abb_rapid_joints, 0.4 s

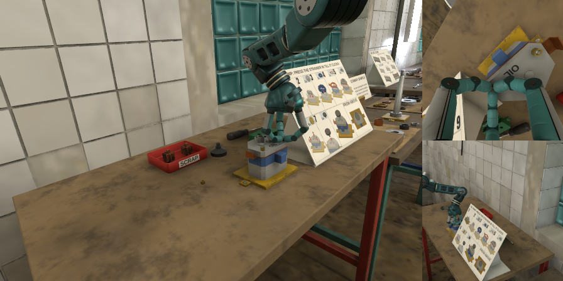R joints 16 47 30 -25 -109 -39, 515 -172 88, 0 0 -100, 93 36 0, 6, tips 0 -11 135, 10 6 135, -10 6 135. Torso joints 842. Base. Camera 67 351 346, 79 -51 -34, -56 -82 -8
MoveAbsJ [16.1,47.0,30.5,-24.6,-109.3,-38.8], vmax, fine, tool0;
g_MoveTo 6.1;
Set_thumb [0.0,-11.4,135.5];
Set_index [9.5,5.5,135.3];
Set_middle [-10.1,5.8,135.4];
Set_torso [841.7];
Set_base [0.0,0.0,0.0];

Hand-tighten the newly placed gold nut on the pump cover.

MoveAbsJ [16.6,47.9,28.9,-23.6,-109.5,-37.3], vmax, fine, tool0;
g_MoveTo 2.7;
Set_thumb [0.0,3.8,123.0];
Set_index [-10.8,-6.7,114.9];
Set_middle [10.3,-6.4,115.1];
Set_base [0.2,0.0,0.0];
